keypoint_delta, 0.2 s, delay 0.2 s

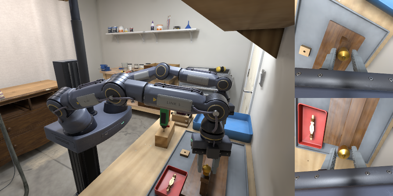R 194 399 408, 0 100 0, 99 0 -15, 35. L 350 399 686, 0 100 0, 99 0 -15, 35. Base. Camera 542, 0 33 94, 100 1 0

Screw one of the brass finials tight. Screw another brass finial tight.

R500500499512501457487501545 L500500499487500545512500457 B500500500
